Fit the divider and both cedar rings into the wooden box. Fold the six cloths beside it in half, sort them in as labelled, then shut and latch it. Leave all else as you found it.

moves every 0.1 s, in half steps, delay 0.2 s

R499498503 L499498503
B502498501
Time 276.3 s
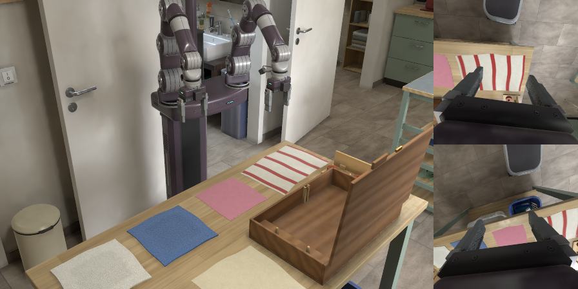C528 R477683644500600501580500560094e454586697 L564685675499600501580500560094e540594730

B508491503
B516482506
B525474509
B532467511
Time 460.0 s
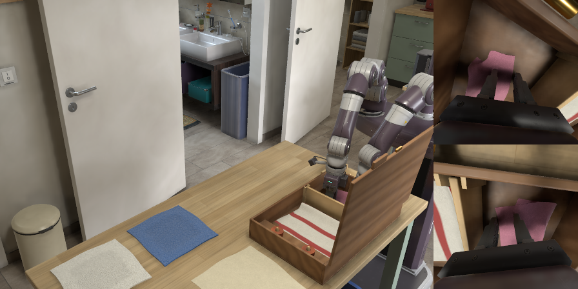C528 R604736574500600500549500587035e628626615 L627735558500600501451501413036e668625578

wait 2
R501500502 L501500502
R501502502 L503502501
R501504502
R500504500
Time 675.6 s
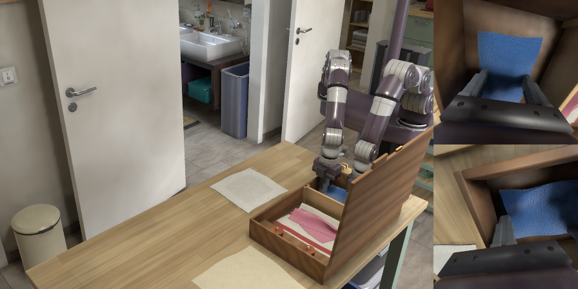C528 R601735590497600503569504428000e614632640 L625734564501600499428500430073e651618593

hold
hold
hold
hold
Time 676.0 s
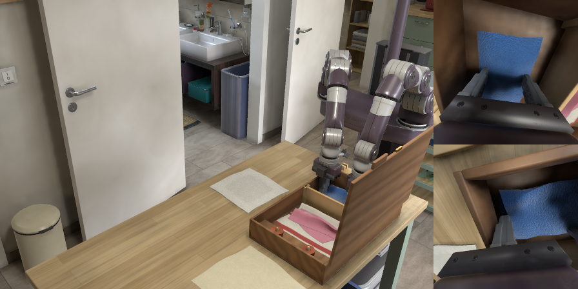C528 R601735590497600503569504428000e614632640 L625734564501600499428500430073e651618593

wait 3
R501500502
R496500497
R492500493
R490500489
R487500488
R488500490
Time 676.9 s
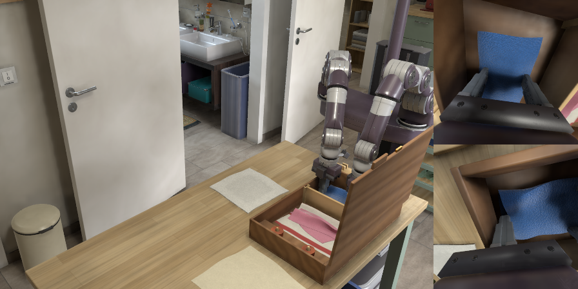C528 R600735589497600503569504428000e614634639 L625734564501600499428500430073e651618593

R488502490
R489500488
R488500486
R488502486
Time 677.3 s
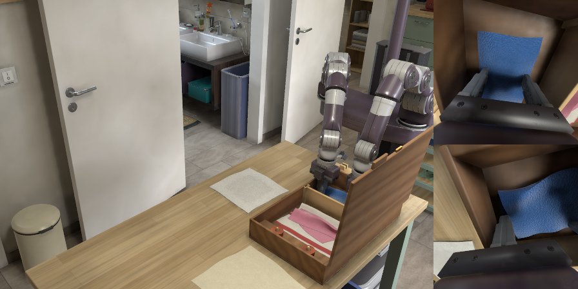C528 R597735586497600503569504428000e613636638 L625734564501600499428500430073e651618593

R488500486
R489500488
R487502488
R491500491
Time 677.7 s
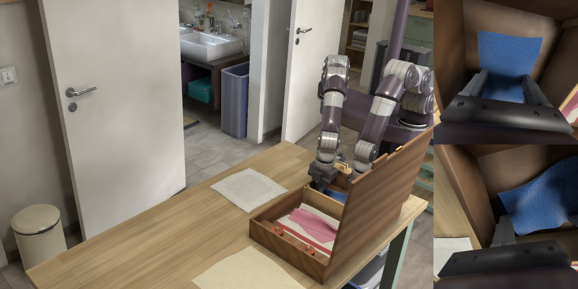C528 R595735583497600503569504428000e611640637 L625734564501600499428500430073e651618593

hold
hold
hold
R500500504
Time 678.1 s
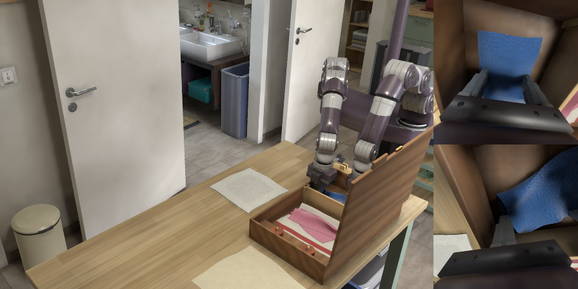C528 R594735581497600503569504428000e611641637 L625734564501600499428500430073e651618593

R505500509
R509502513
R511502517
R511500517
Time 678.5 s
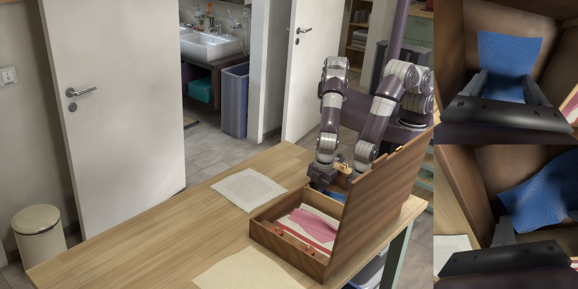C528 R595735582497600503569504428000e612640637 L625734564501600499428500430073e651618593

R511502517
R513500516
R514502520
R514502520
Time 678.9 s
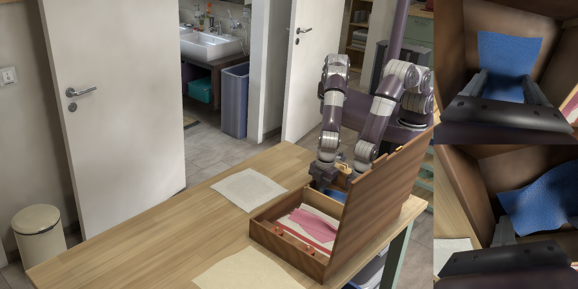C528 R597735585497600503569504428000e613637638 L625734564501600499428500430073e651618593

R515502521
R514500518500498500500
hold
hold
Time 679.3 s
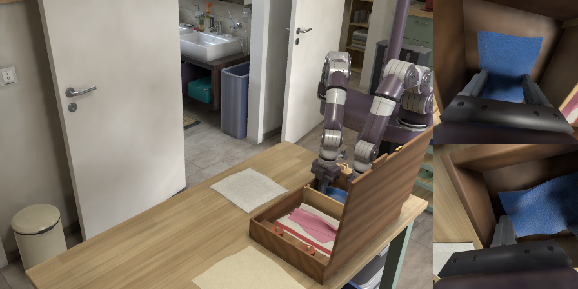C528 R600735588497600503570504428000e614633639 L625734564501600499428500430073e651618593

hold
R502492504 L501490502
R502482504 L501482502
R501476502502502499500 L501476502
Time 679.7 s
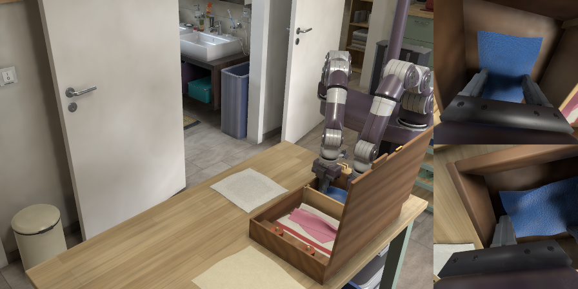C528 R600734588497600503570504428000e614633640 L625733564501600499428500430073e651618593

R503470501502502499510 L502470504
R504454503 L503454505
R504438504500500500509 L505438506501500502503
R506430504 L509428509
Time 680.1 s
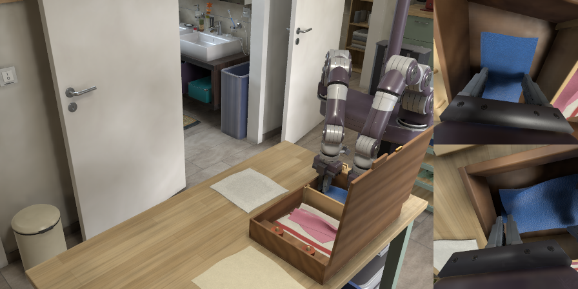C528 R600728588497600504569505428010e615629641 L625727564500600499428500430073e653613595

R506432504 L511432508
R504458503 L504456504
R501484502 L501484502
hold
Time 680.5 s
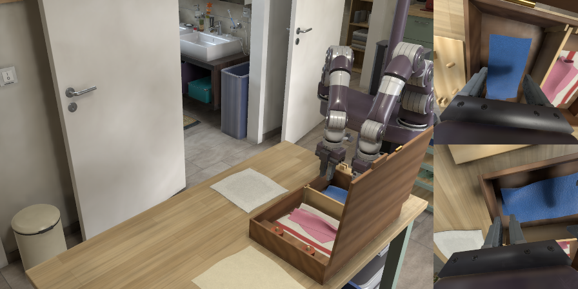C528 R602716588497600503569504428019e616621644 L627714565499600500428499430076e658605600

hold
hold
R500498504
hold
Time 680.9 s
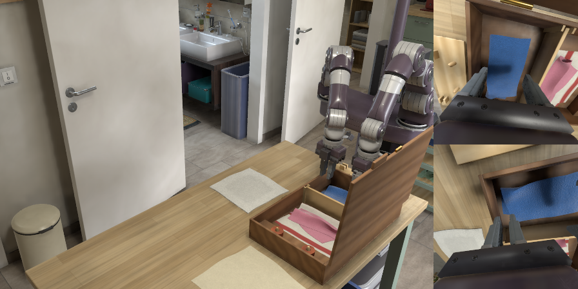C528 R601716588497600504569505428019e616621644 L627714565500600500428500430076e658605600

hold
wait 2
R504518491497500499491
R507536478496500497481
R507546474496500497500
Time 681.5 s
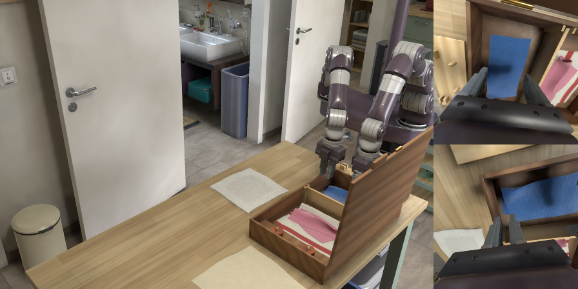C528 R601716588497600503569504428019e616623643 L627714565500600500428500430076e658605600

R506546477494500496500
R504546482
R503542487
R502526495
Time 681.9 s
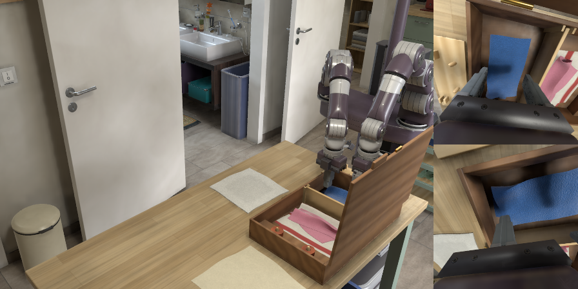C528 R603726582500600501569501428000e615632639 L627714565500600500428500430076e658605600

hold
hold
hold
R501500502
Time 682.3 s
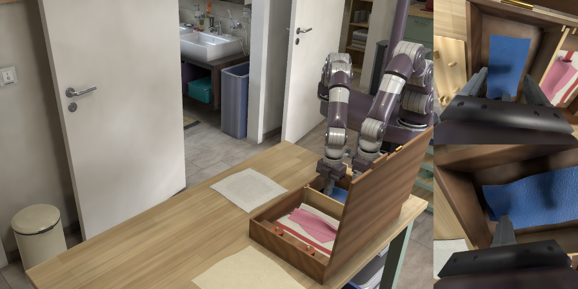C528 R603731581500600500569500428000e615635638 L627714565500600500428500430076e658605600

R501502502
R501504502
R499506503
R500506504
R500506504
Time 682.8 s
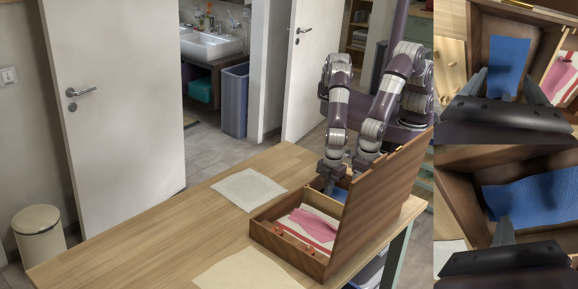C528 R603732581500600500569500428000e615636638 L627714565500600500428500430076e658605600

R499506503
R501506502
R501504502
R501506502
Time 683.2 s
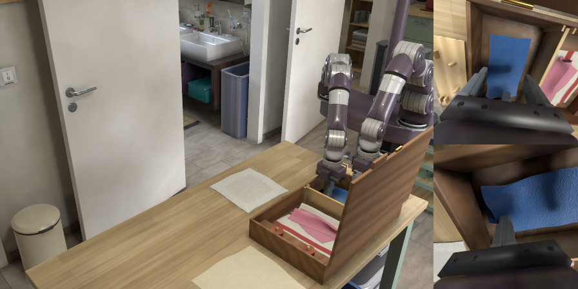C528 R603734581500600500569500428000e615637637 L627714565500600500428500430076e658605600

R499506503
R500506504
R499496503
R499496503
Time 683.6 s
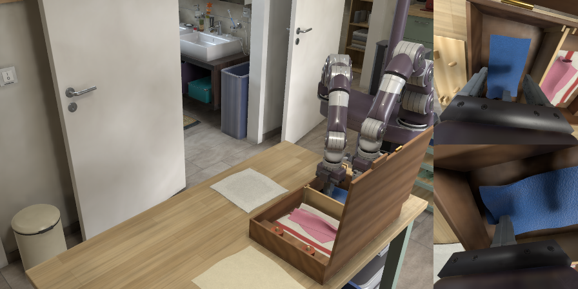C528 R603735581500600500569500428000e615637637 L627714565500600500428500430076e658605600

hold
hold
hold
hold
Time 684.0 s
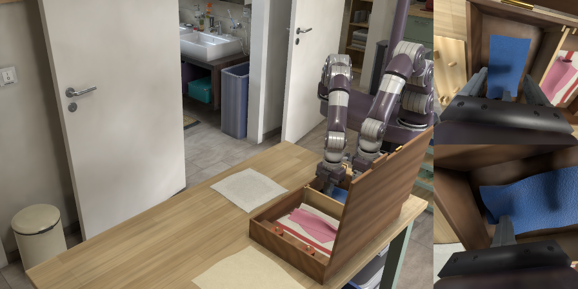C528 R603734581500600500569500428000e615637637 L627714565500600500428500430076e658605600

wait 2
R503498505500498500500
R505500511
R509500513
R512498514
R512498514
R511500512
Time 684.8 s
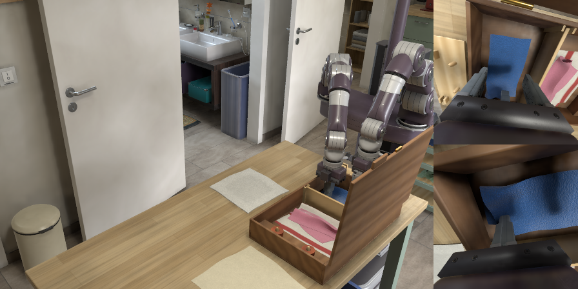C528 R604734582500600500570500428000e616635638 L627714565500600500428500430076e658605600

R510500515
R510500515
R512498514
R512498514
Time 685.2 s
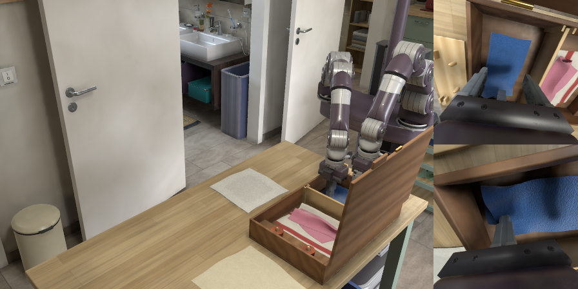C528 R606735585500600500570500428000e617633639 L627714565500600500428500430076e658605600

R511500512
R511500512
R512498514
R510498515
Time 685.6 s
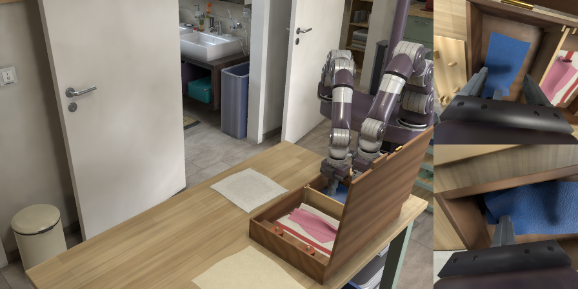C528 R609735587500600500570500428000e618631640 L627714565500600500428500430076e658605600

R510500515
R511500512
R511498512
hold
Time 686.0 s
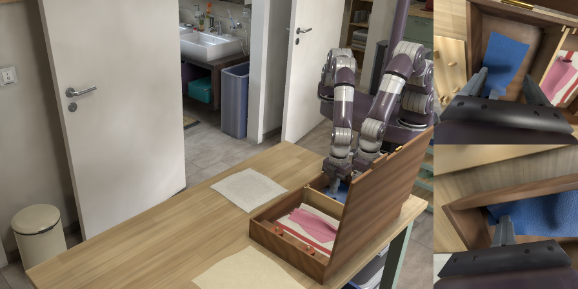C528 R611735589499600500570500428000e620630641 L627714565500600500428500430076e658605600

hold
hold
R499500503
R499502503499502498500
R497502499
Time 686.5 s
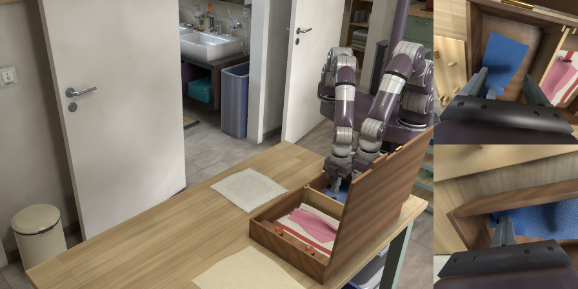C528 R612734590500600500570500428000e620629641 L627714565500600500428500430076e658605600

R493502495
R489500488
R486502485
R486502485
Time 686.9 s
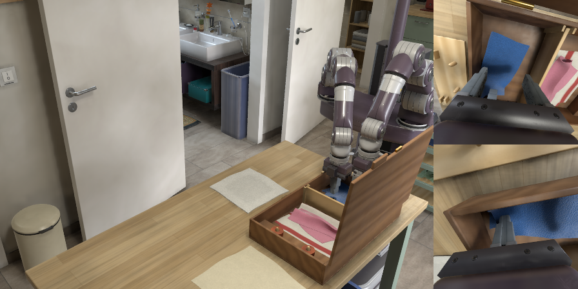C528 R611735589500600500569500428000e619630640 L627714565500600500428500430076e658605600

R487500487500500500500
R487502487
R486502485
R487502488
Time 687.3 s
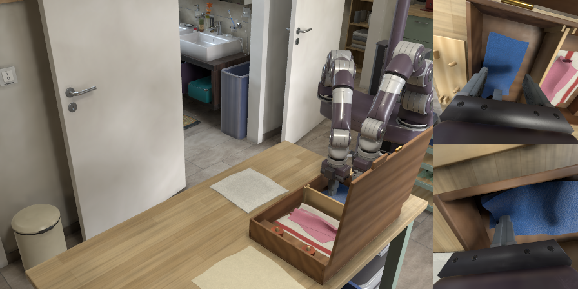C528 R608735586501600501569500428000e617633639 L627714565500600500428500430076e658605600

R493502495
hold
R498502501
hold
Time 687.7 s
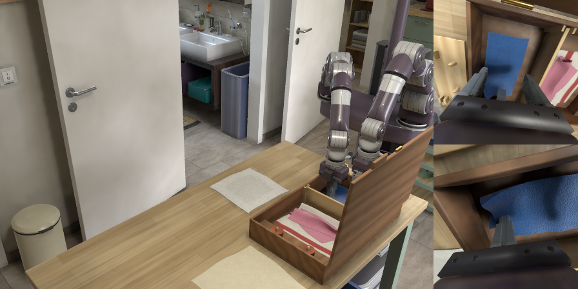C528 R607735584501600500569500428000e617635638 L627714565500600500428500430076e658605600

R498498501
R498486501
R499474503498500501500
R500466504
R501462506498494501514
R500460509498480501500
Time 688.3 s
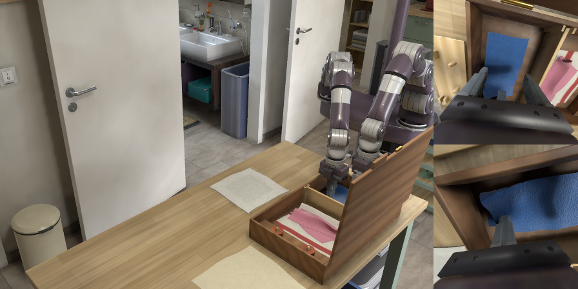C528 R606732584500600500569500428000e617632639 L627714565500600500428500430076e658605600

R501458511500468500514
R501458511501464502500
R501462511501466502508
R500470509501466502500
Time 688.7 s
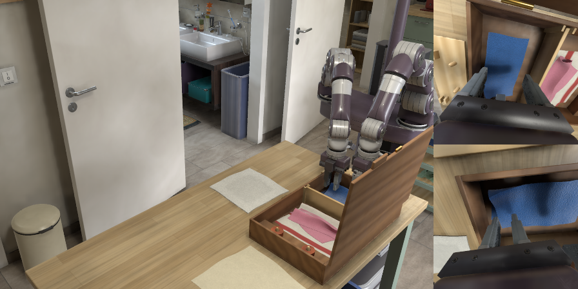C528 R606723585500600499580499440028e618625642 L627714565500600500428500430076e658605600

R500476509499466503508
R499480507498468505500
R499484507500468504507
R500484504500468504500
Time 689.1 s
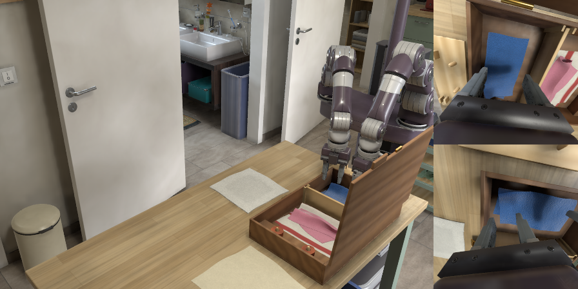C528 R606718586499600499592501462044e618621645 L627714565500600500428500430076e658605600

R500484504499466503508
R500484504497466504500
R499484507498468505507
R499484507500468504500
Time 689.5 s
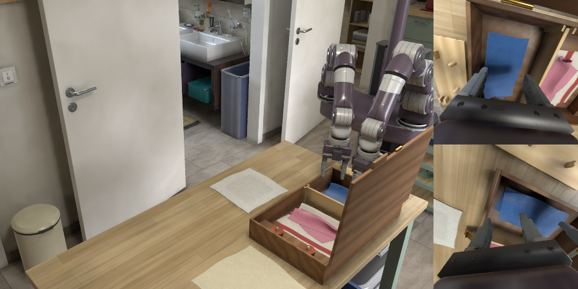C528 R606715587496600498599503485059e619618646 L627714565500600500428500430076e658605600

R500486504499472503500
hold
R499498503501496502500
hold
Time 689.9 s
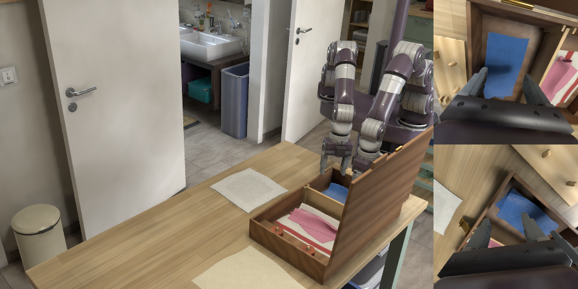C528 R606712587494600495600506506066e620616648 L627714565500600500428500430076e658605600

R501498502500500500500
hold
R500498504
R499500503500506500491
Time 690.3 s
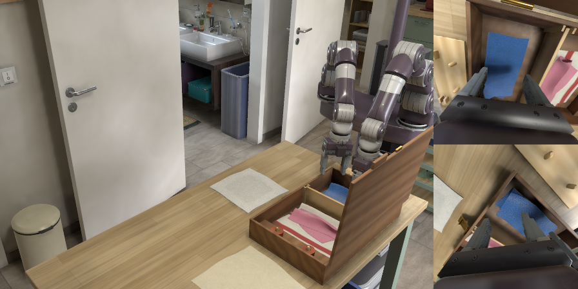C528 R606712587494600496600506507066e620616647 L627714565500600500428500430076e658605600

R498506501499518498500
R498510496500528496483
R498512496500532496500
R498512496500534496490
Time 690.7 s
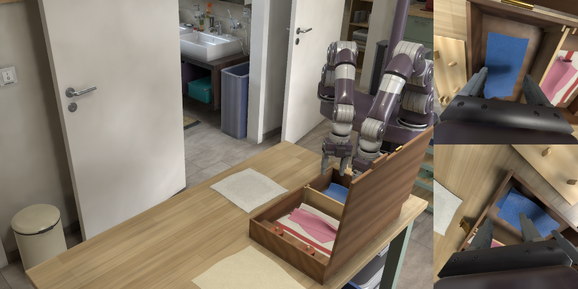C528 R606713587495600497600505496047e619618646 L627714565500600500428500430076e658605600

R498512496500534496500
R497512495501532497491
R500512496501532497500
R500514496500534496490
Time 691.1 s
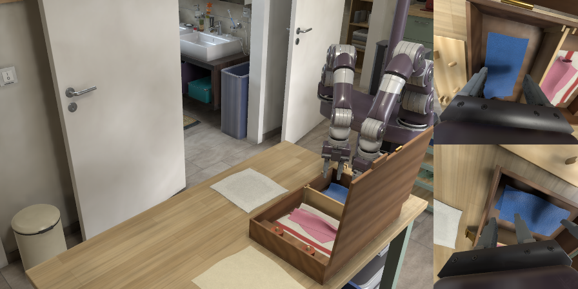C528 R605716585497600498596502472028e618621644 L627714565500600500428500430076e658605600

R497518495500534496500
R497524495500532496491
R497532495499534498500
R498542496499534498491
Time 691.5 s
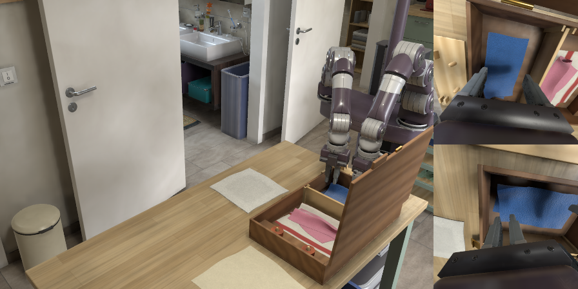C528 R605720584500600500586500449009e617626642 L627714565500600500428500430076e658605600

R499550494500534500500
R498544496500530500500
R499524498498518501500
hold
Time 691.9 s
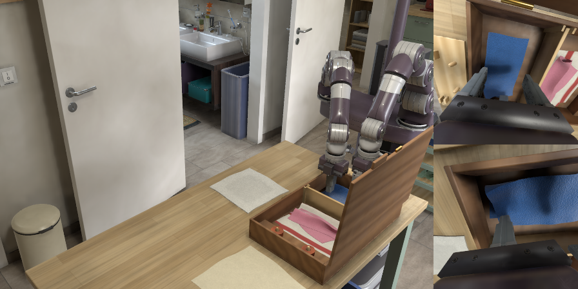C528 R605730582500600500571500430000e616633639 L627714565500600500428500430076e658605600

hold
hold
hold
hold
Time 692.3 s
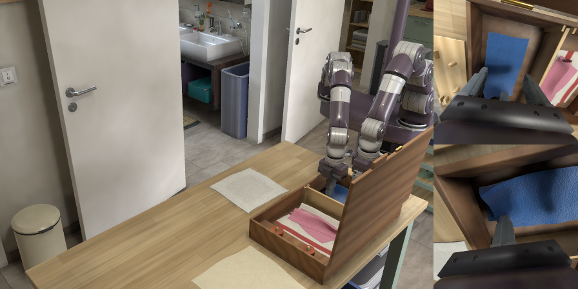C528 R605731582499600499569500428000e616634638 L627714565500600500428500430076e658605600

R499502503
R500506504
R500508504
R501506502
R501506502
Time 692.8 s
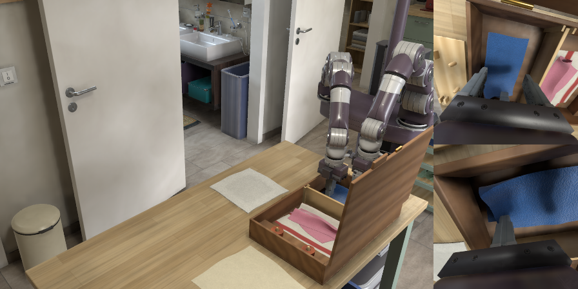C528 R605733582499600500569500428000e616634638 L627714565500600500428500430076e658605600

R501506502
R499506503
R499496503
hold
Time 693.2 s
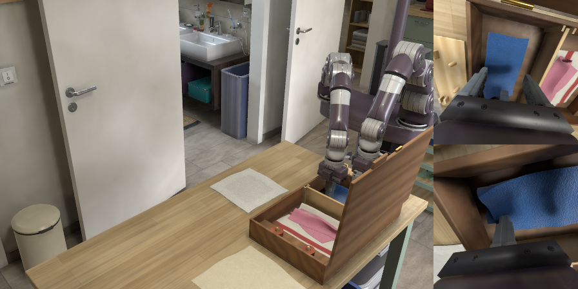C528 R605734582499600500569500428000e616636638 L627714565500600500428500430076e658605600

hold
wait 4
R502498504
R504498504501498497500
R506500508
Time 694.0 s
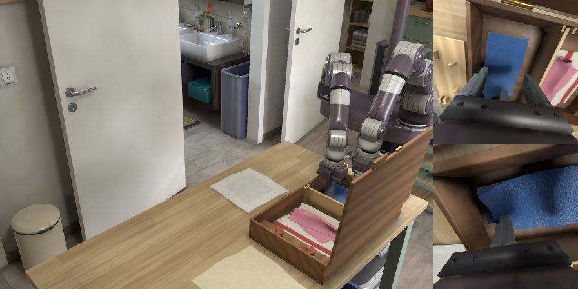C528 R605734582499600500569500428000e616635638 L627714565500600500428500430076e658605600

R508500512
R510498515
R510498515
R510500515
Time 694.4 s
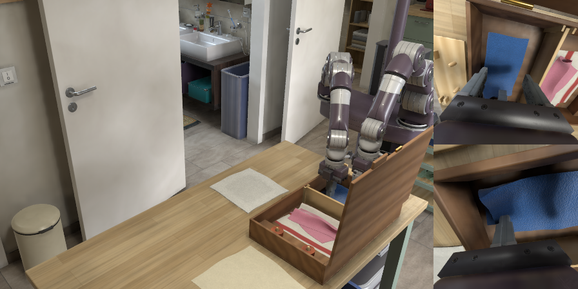C528 R606734583501600500570499428000e617634639 L627714565500600500428500430076e658605600

R509500513
R509500513
R510498515
R510498515
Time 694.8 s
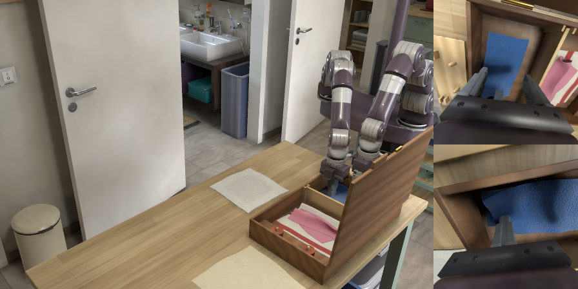C528 R608734586501600500570500429000e618632639 L627714565500600500428500430076e658605600

R510500515
R510500515
R510498515
R507498514
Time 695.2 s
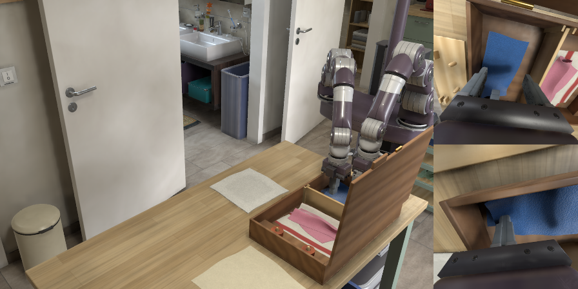C528 R610734589501600500570500429000e619630640 L627714565500600500428500430076e658605600

R508498516
R510500515
R509500513
R506498508
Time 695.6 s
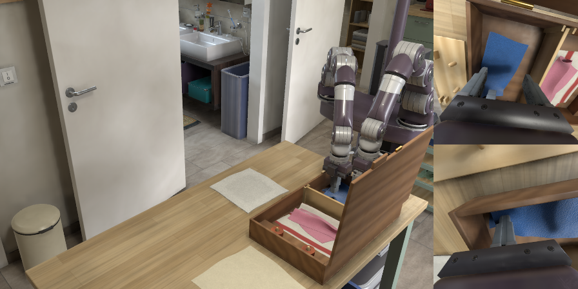C528 R612734591501600500570500428000e620628642 L627714565500600500428500430076e658605600

R503498505
hold
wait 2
R500502504500502500500
hold
